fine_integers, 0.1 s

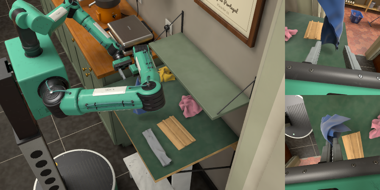R 524 -104 309, 0 12 -99, 100 -2 0, 3. L 517 59 207, 0 -95 -30, -100 0 1, 51. Base. Camera 25 -1251 1504, 28 63 -72, 89 -45 -5
52355,-10371,30887,-21832,-21363,-1364,325,51695,5866,20725,14324,-14241,10409,5148,0,0,0

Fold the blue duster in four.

52216,-11320,33079,-21660,-21429,-1312,345,51998,3545,20414,13794,-13652,10891,5548,3,2,1
